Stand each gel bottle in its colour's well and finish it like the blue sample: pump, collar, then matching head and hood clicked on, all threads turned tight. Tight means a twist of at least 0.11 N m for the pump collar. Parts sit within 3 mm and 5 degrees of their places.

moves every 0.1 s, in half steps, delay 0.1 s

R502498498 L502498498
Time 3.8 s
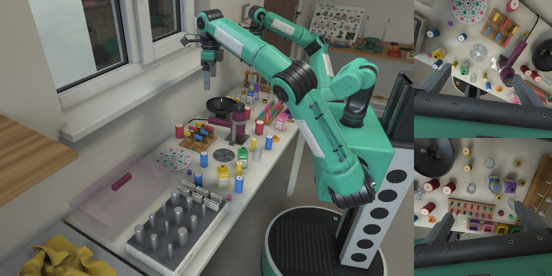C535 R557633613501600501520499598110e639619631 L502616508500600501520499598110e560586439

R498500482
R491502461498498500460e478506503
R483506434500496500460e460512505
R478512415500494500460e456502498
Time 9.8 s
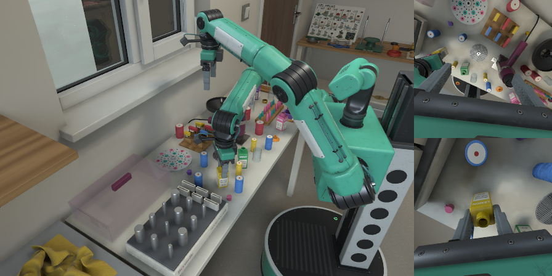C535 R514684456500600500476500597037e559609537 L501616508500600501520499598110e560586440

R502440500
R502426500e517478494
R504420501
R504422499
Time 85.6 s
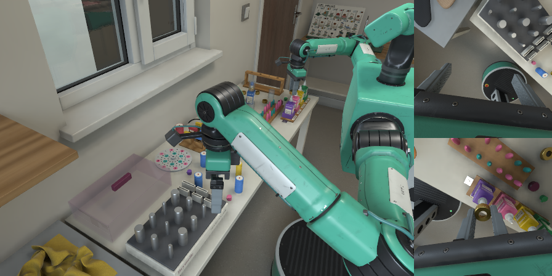C535 R603663583500600500483500599027e688618622 L505622371500600500503500600110e571608320

hold
R500518500
R500536500
R502540502
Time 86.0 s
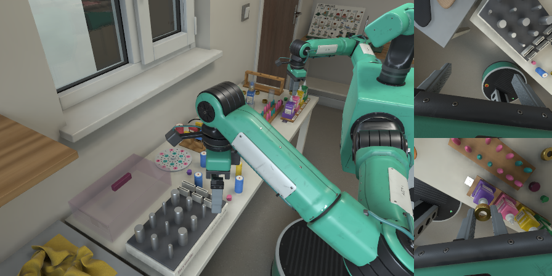C535 R603666583500600500483500599027e688619622 L505622371500600500503500600110e571608320

R502534502
R504524499
R502514500
R502506500
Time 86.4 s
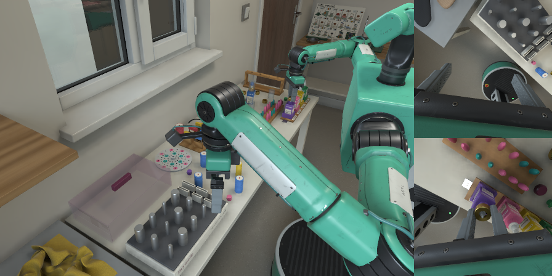C535 R603672583500600500483500599027e689620622 L505622371500600500503500600110e571608320

hold
hold
R502502500500544500500
R502502500500590500500
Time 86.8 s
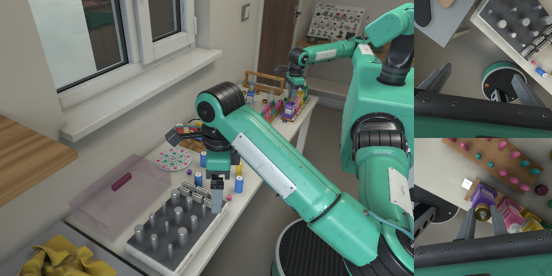C535 R603673583500600500496500600027e689620622 L505622371500600500503500600110e571608320

R500502500500606498500
R500502500500608498500
R502502500500608500500
R502502500500610500500
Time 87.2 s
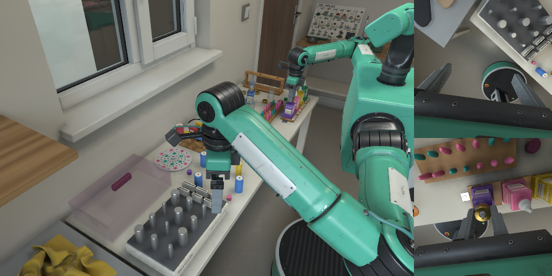C535 R603673583500600500569500573027e688620622 L505622371500600500503500600110e571608320

R502502500500608498500
R500502500500610498500
R500502500500610500500
R500502500500610500500
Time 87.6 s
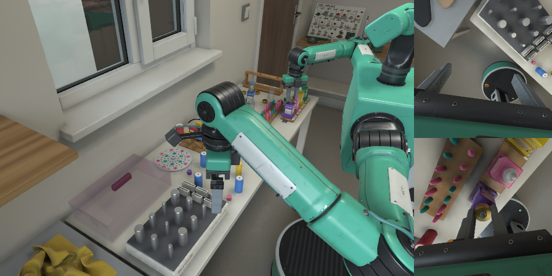C535 R603673583500600500600500500027e688620622 L505622371500600500503500600110e571608320

R502502500500608500500
R502502500500608500500
R502502500500608500500
R500502500498608498500e498494500
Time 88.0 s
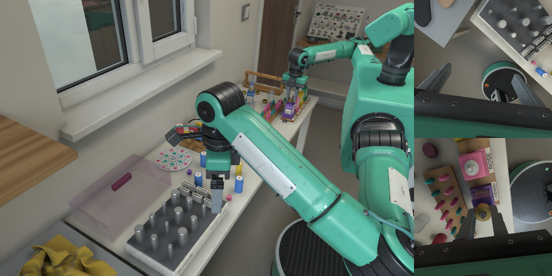C535 R603673583500600501569501428027e688620622 L505622371500600500503500600110e571608320

R500502502498608498500
R502502502500610500500
R502502500500608500500
R502502500500608498500
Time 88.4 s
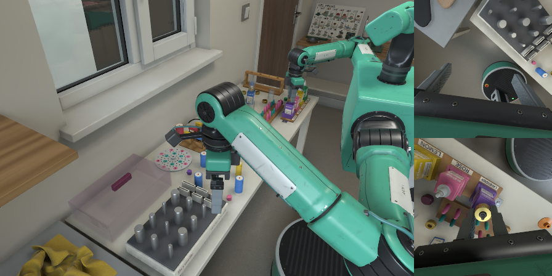C535 R603673583500600500495500400027e688620622 L505622371500600500503500600110e571608320

R502502502498606498500
R502502502498608500500
R504502499500608500500
R504502499500608500500
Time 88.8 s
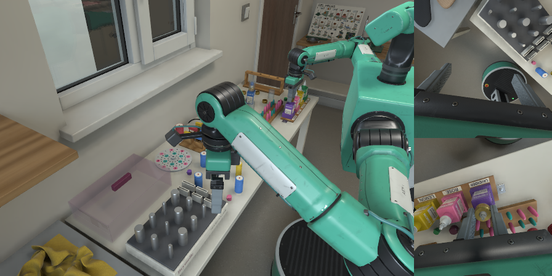C535 R603673583500600500424500435027e688620622 L505622371500600500503500600110e571608320

R502502500498608498500
R502502500498608498500
R502502500500608500500
R502502500500608500500
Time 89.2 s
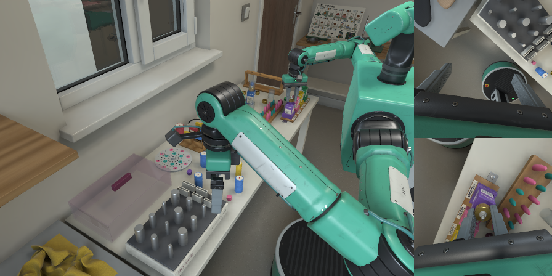C535 R603673583500600500400500510027e688620622 L505622371500600500503500600110e571608320

R502502500500608500500
R502502500500600500500
R502502500500562500500
R502502500498524500500
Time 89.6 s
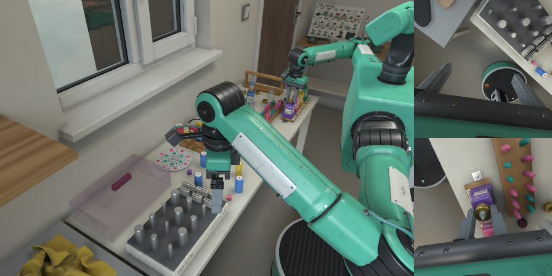C535 R603673583500600500428500569027e688620622 L505622371500600500503500600110e571608320

hold
R502502500500500500500
R502502500500498500510
R502502500500498500509
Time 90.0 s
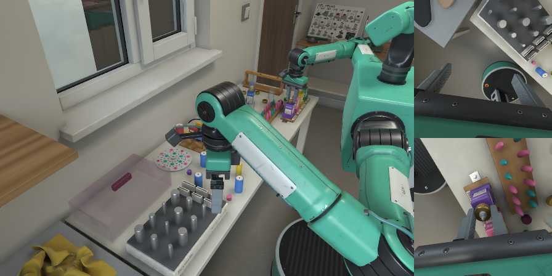C535 R603673583500600500429500571030e688620622 L505622371500600500503500600110e571608320

R502500502500500500500
hold
R502498500500492500500
R502500498500454500500
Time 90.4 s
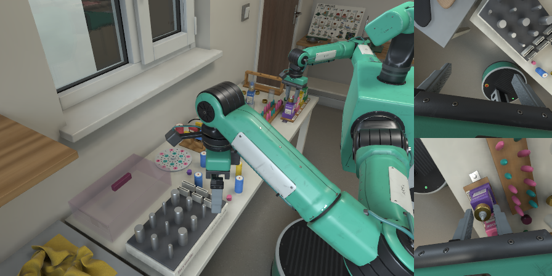C535 R603674583500600500428500569036e688620622 L505622371500600500503500600110e571608320

R500500500500414502500
R500498500500396502500
R502498500500394500500
R502498500500394500500
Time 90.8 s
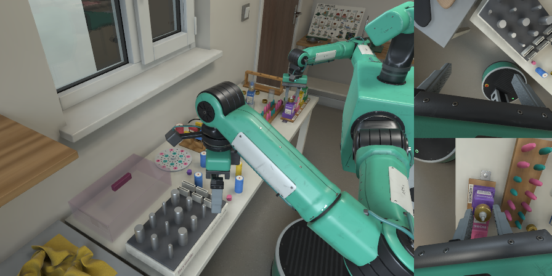C535 R603674583500600500400500505036e688621622 L505622371500600500503500600110e571608320

R502500500500392502500
R502500500500392502500
R502498500500392502500
R502498500500392502500
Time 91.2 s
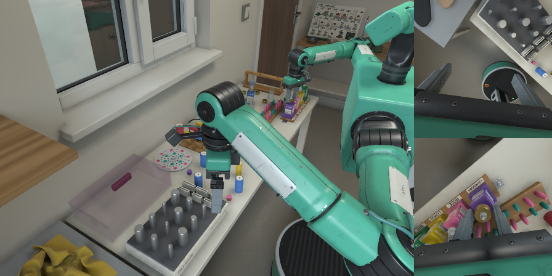C535 R603674583500600500428500431036e688621622 L505622371500600500503500600110e571608320

R502500500500392500500
R502500502500392500500
R502498502500392502500
R502498500500392502500
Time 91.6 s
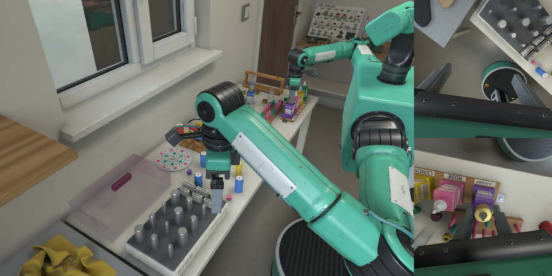C535 R603674583500600500501500400036e688621622 L505622371500600500503500600110e571608320

R502498500500392502500
R502498500500392500500
R502500500500394500500
R502500500500394502500
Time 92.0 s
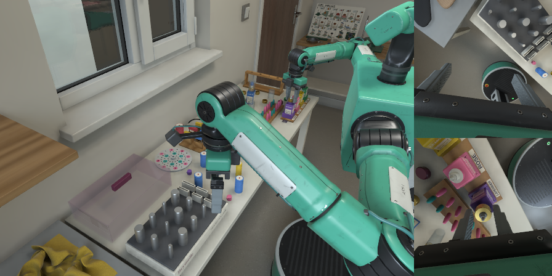C535 R603674583500600500573500432036e688621622 L505622371500600500503500600110e571608320

R502500500500394502500e500494500
R502498500500392500500
R500498500500392500500
R502500500500392500500
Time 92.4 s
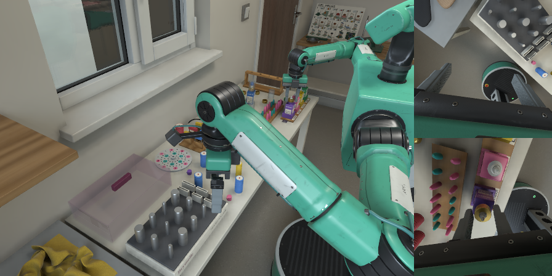C535 R603674583500600500600500506036e688621622 L505622371500600500503500600110e571607320

R502500500500392502500
R502498500500392502500
R502498500500392500500
R502500500500392500500
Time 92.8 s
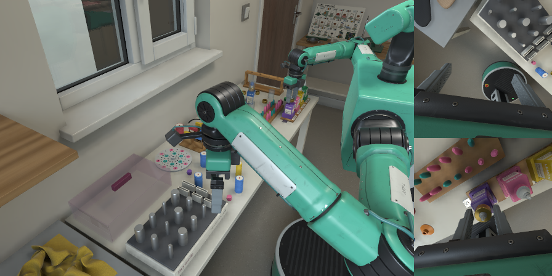C535 R603674583500600500564500577036e688621622 L505622371500600500503500600110e571607320

R502500502500392500500
R502498502500394502500
R502498500500400502500
R502498500500438500500
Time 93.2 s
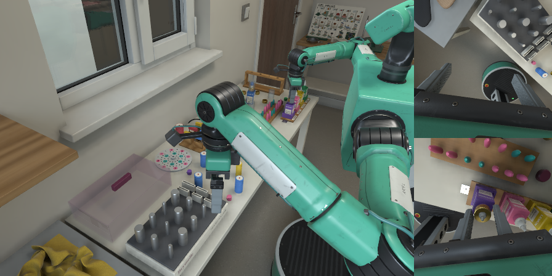C535 R603674583499600500490500600036e688621622 L505622371500600500503500600110e571607320

R502500500500478500500
hold
hold
R502498500500500500464
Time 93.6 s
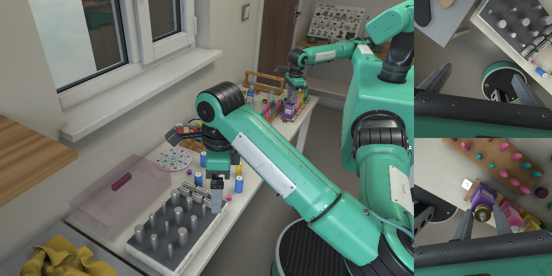C535 R603674583500600500481500598036e688621622 L505622371500600500503500600110e571607320

hold
hold
hold
R502498500500508500500
R502498500500546500500
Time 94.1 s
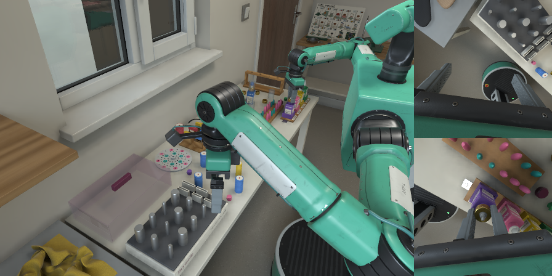C535 R603674583500600500481500598027e688621622 L505622371500600500503500600110e571607320

R502498500500586500500
R502498500500604500500
R502498500500606500500
R502500500498608498500
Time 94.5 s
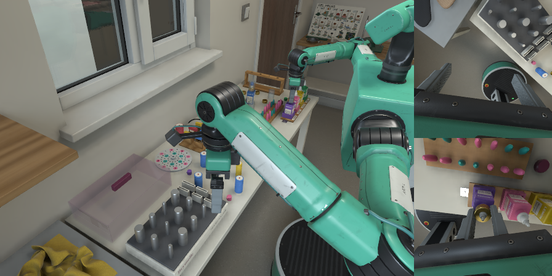C535 R603674583500600500543500590027e688621622 L505622371500600500503500600110e571607320

R502500500498608498500
R502498500500608500500
R502498500500608500500
R502498500500608500500
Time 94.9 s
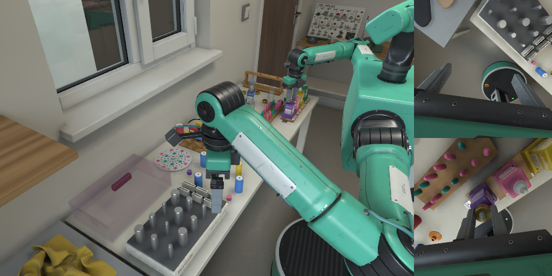C535 R603674583500600500595500532027e688621622 L505622371500600500503500600110e571607320

R502500500498608500500
R502500498498608500500
R502498498500608498500
R502498500500608498500
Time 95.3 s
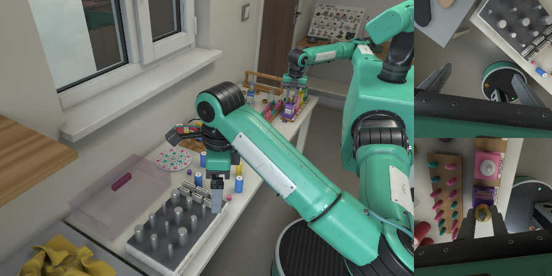C535 R603674583500600500588500453027e688622622 L505622371500600500503500600110e571607320

R502500500500610500500
R502500500500608500500
R502498500498608500500
R502498500498608500500
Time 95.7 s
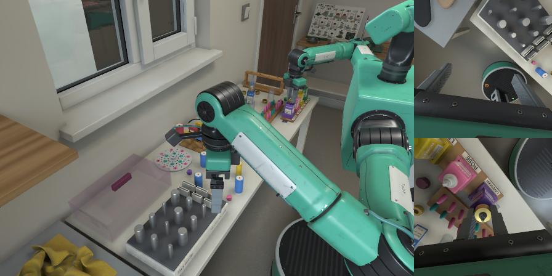C535 R603674583500600500526500404027e688622622 L505622371500600500503500600110e571607320

R502498500500608500500
R502498498500608498500
R502500498500608498500
R502500500500608500500e498494502
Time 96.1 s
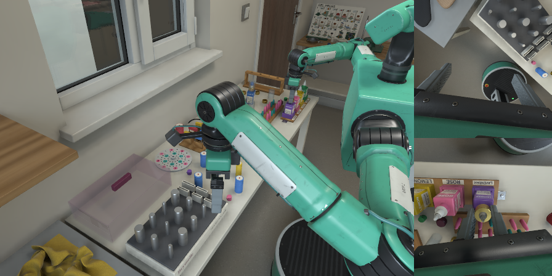C535 R603674583500600500448500415027e688622622 L505622371500600500503500600110e571607320

R502498500500608500500
R502498500498608500500
R502500500498608500500
R502498500500606500500
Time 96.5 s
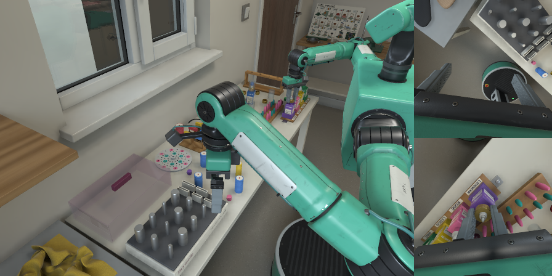C535 R603674583500600500402500479027e689621622 L505622371500600500503500600110e571607320

R500498500500608498500
R500500500500608498500
R502500500500600500500
R502498500500562500500
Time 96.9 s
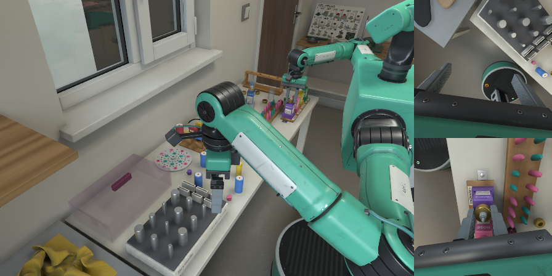C535 R603674583500600500417500556027e688622622 L505622371500600500503500600110e571607320

R502498500498522500500
hold
hold
R502498498500500500510
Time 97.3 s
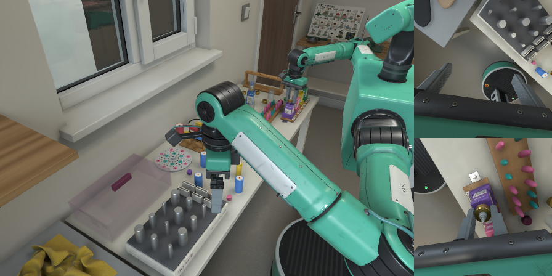C535 R603674583500600499429500571027e688621622 L505622371500600500503500600110e571607320

R502498498500500500509
hold
hold
R502500502500492502500
